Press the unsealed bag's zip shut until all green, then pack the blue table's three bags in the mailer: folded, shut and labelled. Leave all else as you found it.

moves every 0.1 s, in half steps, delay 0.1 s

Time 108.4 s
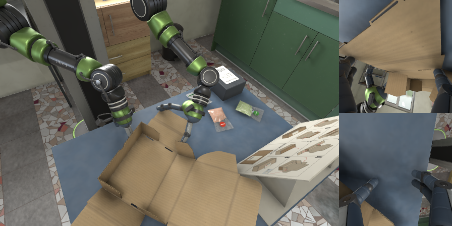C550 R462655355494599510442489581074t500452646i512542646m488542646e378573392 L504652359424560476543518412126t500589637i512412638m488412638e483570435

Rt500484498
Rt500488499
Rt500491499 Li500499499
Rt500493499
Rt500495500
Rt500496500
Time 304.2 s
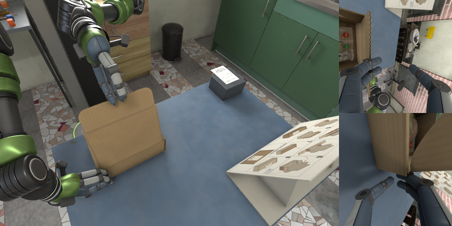C550 R456648303569561539551421534005t500489645i512510646m488510646e390563356 L473579329543566439538425446059t500538646i512463647m488463647e463574454

hold
hold
hold
hold
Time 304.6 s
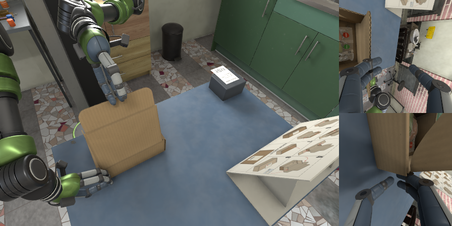C550 R456648303569561539551421534005t500489645i512510646m488510646e390563356 L473580329543566439538425446058t500538646i512463647m488463646e463574454

hold
hold
hold
hold
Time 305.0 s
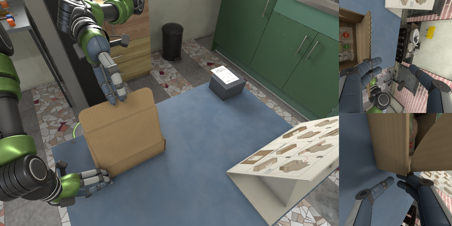C550 R456648303569561539551421534005t500489645i512510646m488510646e390563356 L473580329543566439538425446058t500538646i512463647m488463646e463574454

hold
hold
hold
hold
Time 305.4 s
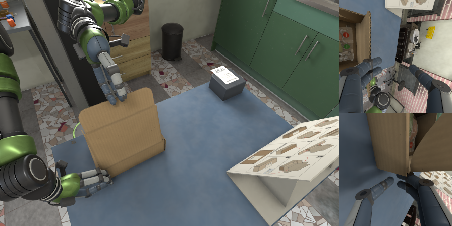C550 R456648303569561539551421534005t500489645i512510646m488510646e390563356 L473580329543566439538425446058t500538646i512463647m488463646e463574454

hold
hold
hold
Li500493501
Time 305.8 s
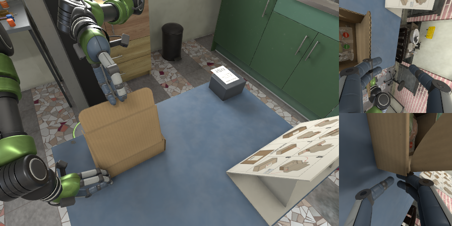C550 R456648303569561539551421534005t500489645i512510646m488510646e390563356 L473580329543566439538425446058t500538646i512463647m488463646e463574454

hold
Lm500497501
hold
hold
